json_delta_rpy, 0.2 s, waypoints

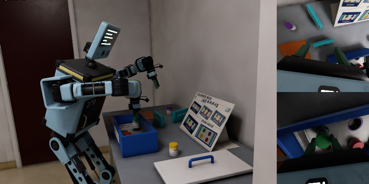R 338 129 125, 0 0 -100, 58 -82 0, 47. L 419 408 311, 33 6 -94, 19 -98 1, 80. Base. Camera 898 -1176 591, -37 91 -19, 93 36 -6

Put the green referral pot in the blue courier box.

{"right": {"position": {"x": -0.1, "y": 1.3, "z": -14.0}, "rotation": {"roll": 0.0, "pitch": 0.4, "yaw": 0.0}, "grip": 0.35}, "left": {"position": {"x": 0.1, "y": -0.6, "z": -0.5}}, "base": {"forward": -0.1, "left": -0.2, "turn_left": 0.0}}
